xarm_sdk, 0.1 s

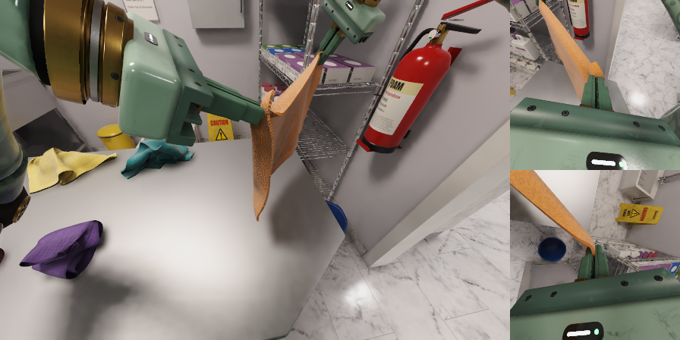R 690 -263 1143, 46 23 -86, 75 41 52, 3. L 421 -43 1134, 31 -82 -48, -95 -24 -20, 3. Base. Head -10 42. Camera 225 -15 1217, 73 -13 -67, -17 -98 0
right.set_servo_cartesian([689.6, -262.6, 1143.0, 149.0, 1.3, 118.0])
right.set_gripper_position(26)
left.set_servo_cartesian([421.0, -43.2, 1134.2, -157.2, -58.6, -95.5])
left.set_gripper_position(21)
base.move(0.0, 0.0, 0.0)
head.move(-10.0, 41.9)

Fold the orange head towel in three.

right.set_servo_cartesian([699.0, -258.1, 1141.1, 147.9, 4.7, 120.9])
right.set_gripper_position(36)
left.set_servo_cartesian([409.0, -73.2, 1131.7, -149.9, -56.5, -108.1])
left.set_gripper_position(10)
